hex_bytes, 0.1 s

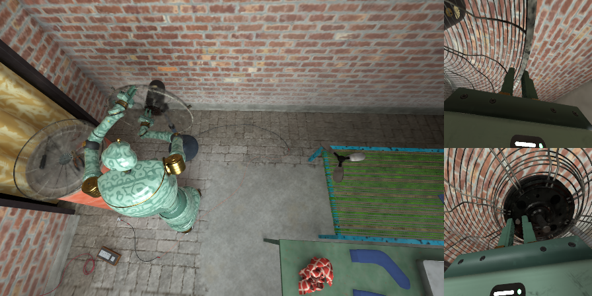R -655 1304 920, 4 -3 100, 73 68 -1, 18. L -632 1010 892, 38 -1 92, -4 -100 1, 16. Base. Camera 2359, -4 91 40, 100 4 0

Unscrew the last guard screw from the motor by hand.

800800800802803AA1D68800800800800800800FFF800800800
